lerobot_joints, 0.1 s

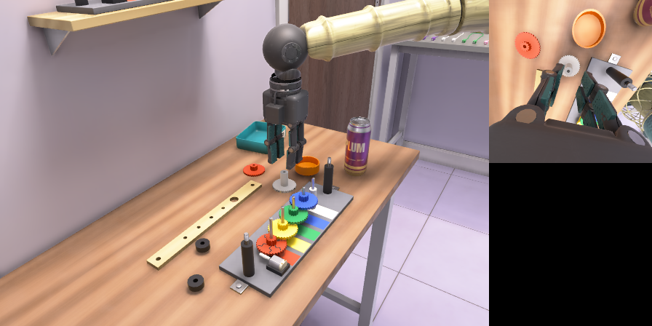R joints 121 31 67 94 -64 -83 -43, 769 -85 89, 0 0 -100, -99 -15 0, 34. Torso joints 399. Camera 294 456 488, 65 -57 -50, -69 -72 -6
{"j1.pos": 121.4, "j2.pos": 31.3, "j3.pos": 66.9, "j4.pos": 94.3, "j5.pos": -64.0, "j6.pos": -82.8, "j7.pos": -42.9, "grip.pos": 31, "t1.pos": 399.0}

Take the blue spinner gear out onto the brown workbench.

{"j1.pos": 123.9, "j2.pos": 31.0, "j3.pos": 68.1, "j4.pos": 97.2, "j5.pos": -61.9, "j6.pos": -83.9, "j7.pos": -39.8, "grip.pos": 28, "t1.pos": 398.9}
